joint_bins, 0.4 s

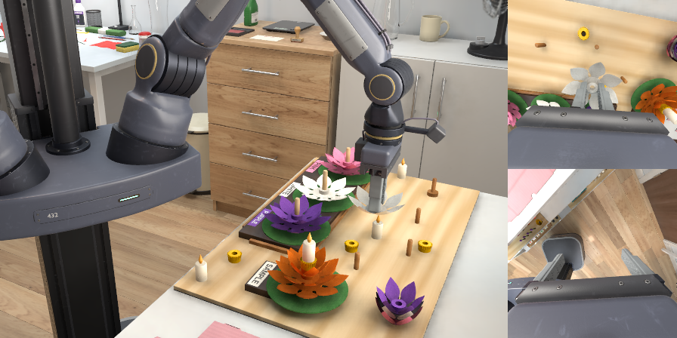R joints 9 8 -10 96 -19 70 -14, 395 -392 283, 0 0 -100, 0 -100 0, 110. L joints 12 33 -27 95 -3 43 4, 426 445 104, 0 0 -100, 58 -81 0, 20. Torso joints 511. Base. Camera 1106 -193 585, -79 44 -42, 49 87 0

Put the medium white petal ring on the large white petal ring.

128 128 128 128 128 128 128 255 138 82 116 181 110 112 102 37 128 128 128 128
